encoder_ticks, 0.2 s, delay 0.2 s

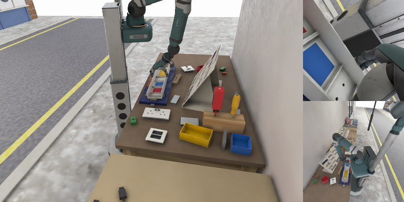R joints 40 59 133 23 150, 190 -104 63, 16 26 -95, -95 28 -9, 87, tips 14 -5 124, 23 98 125, 6 97 126. Torso joints 865. Base. Camera 24 -1391 688, 7 84 -54, 99 -10 -3
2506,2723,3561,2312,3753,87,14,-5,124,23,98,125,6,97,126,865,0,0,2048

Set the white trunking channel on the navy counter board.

2512,2724,3563,2315,3746,73,17,16,126,23,87,127,6,87,125,865,0,0,2048
